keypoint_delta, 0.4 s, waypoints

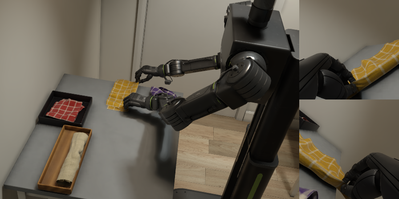R 62 1088 1476, -52 85 3, -84 -51 18, 0, tips 14 36 103, 18 47 105, 3 48 104, -11 44 102, -23 45 92. L 22 1089 1289, -44 85 30, 82 51 -24, 0, tips 14 -39 102, 18 -50 105, 3 -47 104, -10 -44 102, -23 -46 92. Base. Camera 1111, 7 63 77, 99 -11 0

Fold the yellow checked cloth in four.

R503499499512507498489493503t499490501i499506500m500505501r500509500l499508500 L503498499513508497488493504t499514503i500497500m500494501r500492500l500491500 B499500500
